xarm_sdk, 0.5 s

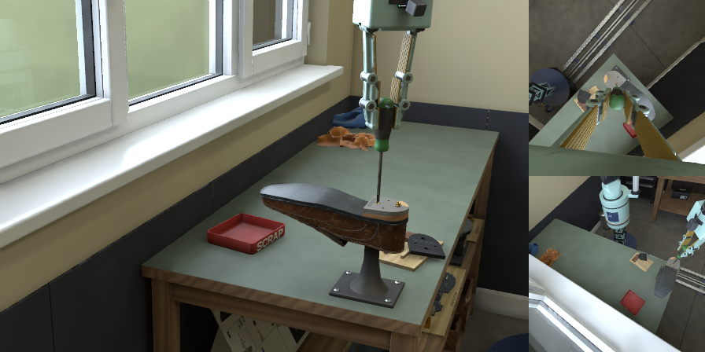R 631 591 1144, 0 -1 -100, 92 38 0, 31. Base. Camera 691 1876 1429, 12 -94 -31, -99 -13 2
arm.set_servo_cartesian([631.1, 590.6, 1143.9, -180.0, 0.5, 112.4])
arm.set_gripper_position(148)
base.move(0.0, 0.0, 0.0)

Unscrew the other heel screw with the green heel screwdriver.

arm.set_servo_cartesian([631.2, 590.9, 1136.8, -180.2, 0.4, 116.6])
arm.set_gripper_position(2)
base.move(0.0, 0.1, 0.0)
